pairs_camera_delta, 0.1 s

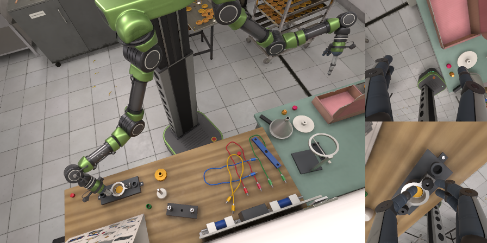R -406 368 1124, 11 48 87, -87 -38 31, 35, tips 0 -26 146, 12 26 146, -12 26 146. L 840 -340 1222, 15 49 86, -18 87 -47, 126, tips 0 75 145, 12 -74 147, -12 -74 147. Base. Camera 2047, -10 -49 -87

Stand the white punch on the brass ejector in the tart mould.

R: position x=+20 y=-16 z=-15 rotation rx=-3.3 ry=-2.3 rz=-0.6 grip=-6 thumb thumb_x=+0 thumb_y=+3 thumb_z=+0 index index_x=+0 index_y=-2 index_z=+0 middle middle_x=+0 middle_y=-3 middle_z=+0 | L: position x=+0 y=+0 z=+0 | base forward=+0 left=+0 turn_left=+0.0
